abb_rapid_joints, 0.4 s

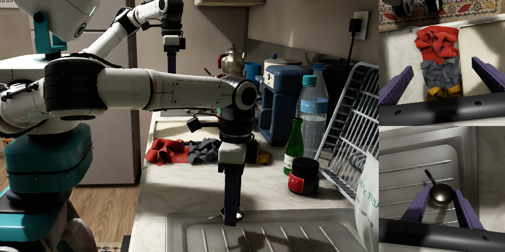R joints 117 48 -121 85 -72 82 -132, 516 -323 55, 1 0 -100, 29 96 0, 51. L joints 137 38 -107 100 128 -98 60, 391 170 238, 0 0 -100, 0 100 0, 128. Torso joints 335. Base. Camera 389 -973 446, 5 96 -29, 100 -5 0
T_ROB_R: MoveAbsJ [117.0,48.3,-120.8,85.5,-71.6,81.6,-131.9], vmax, fine, tool0;
T_ROB_R: g_MoveTo 50.7;
T_ROB_L: MoveAbsJ [137.5,38.1,-106.6,100.4,128.3,-97.6,59.5], vmax, fine, tool0;
T_ROB_L: g_MoveTo 128.0;
Set_torso [335.0];
Set_base [0.0,0.0,0.0];

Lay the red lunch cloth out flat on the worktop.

T_ROB_R: MoveAbsJ [116.3,52.0,-123.5,80.2,-72.2,80.8,-135.1], vmax, fine, tool0;
T_ROB_R: g_MoveTo 48.7;
Set_base [0.0,-0.1,0.0];
